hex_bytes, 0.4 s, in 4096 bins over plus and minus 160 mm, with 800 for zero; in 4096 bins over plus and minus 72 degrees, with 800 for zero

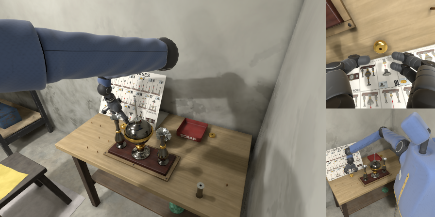R -279 700 969, 20 95 24, -67 -5 74, 51, tips 0 -37 160, 15 36 163, -15 37 163. Base. Camera 1493, -1 54 84, 100 2 0

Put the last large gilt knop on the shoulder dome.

84F7FC8FA8038067F7AA3800800800800800800800800800800800800
